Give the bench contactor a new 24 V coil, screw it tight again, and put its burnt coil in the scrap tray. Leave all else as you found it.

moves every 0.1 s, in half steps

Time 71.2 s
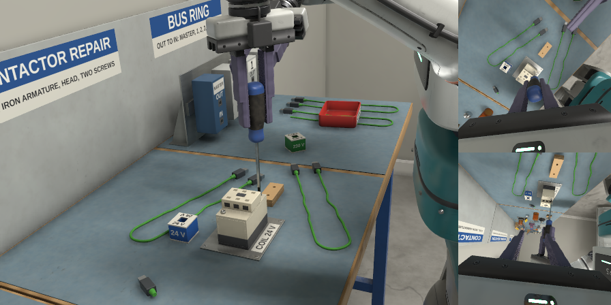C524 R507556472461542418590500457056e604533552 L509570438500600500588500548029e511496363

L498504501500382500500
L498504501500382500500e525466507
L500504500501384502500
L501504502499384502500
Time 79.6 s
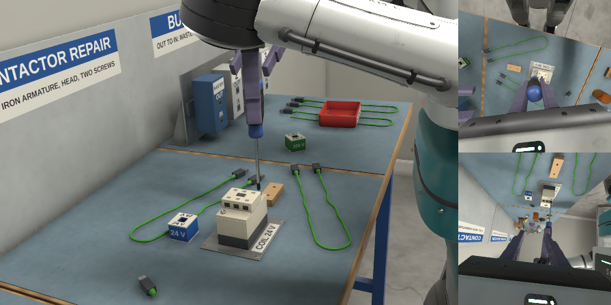C524 R507556472461542418590500457056e604533552 L508568438500600500485500401029e504511363

L501502502500606500500
L500508500500568500500
L500514500
L500510500
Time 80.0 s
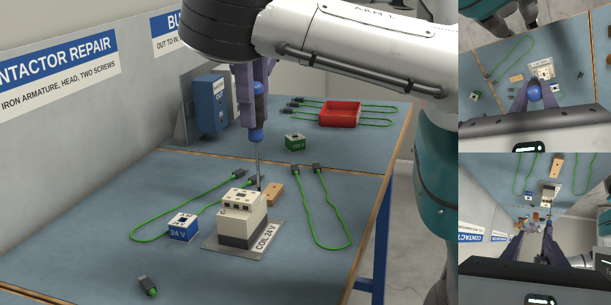C524 R507556472461542418590500457056e604533552 L508570438500600500447500415029e503514363

hold
L500504500500500500500
hold
L500504500500492500500
L500504500500452500500
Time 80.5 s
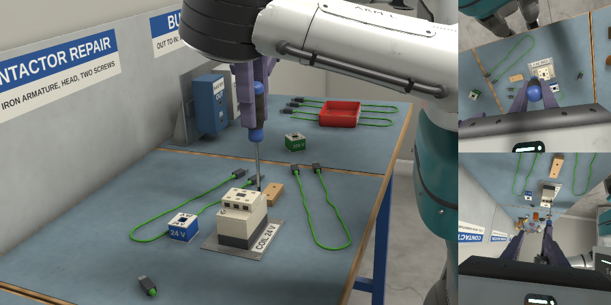C524 R507556472461542418590500457056e604533552 L508570438500600500453500412029e503514364

L500504500500408500500
L500504500500388500500
L500504500500382500500e509474495
L500504500500382500500
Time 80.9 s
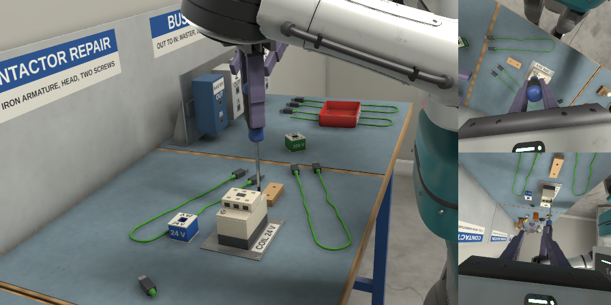C524 R507556472461542418590500457056e604533552 L508570438500600500532500405029e504510363

L500504500500382500500
L502504499500384500500
L502504499501384502500e511472495
L502504499501382502500
